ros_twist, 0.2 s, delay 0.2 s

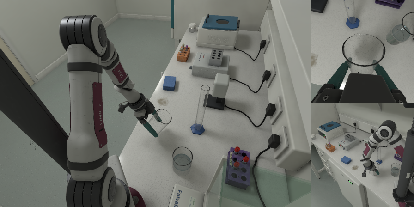R 245 235 58, 34 -25 -91, -59 -81 0, 69. Camera 89 -174 658, 25 65 -72, 90 -42 -7

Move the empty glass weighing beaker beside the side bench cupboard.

twist: {linear: {x: -0.037, y: -0.034, z: -0.012}, angular: {x: -0.34, y: -0.34, z: -0.57}}
gripper: {position: 0.059}
